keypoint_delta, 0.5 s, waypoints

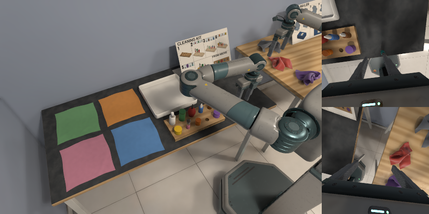R 743 810 1199, 0 100 0, 83 0 56, 128. L 432 870 814, -1 100 0, 90 1 43, 58. Base. Camera 1810, -3 75 66, 100 4 0

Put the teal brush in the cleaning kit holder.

R500500499499500501499500501 L539512505502499501502501501 B500500500
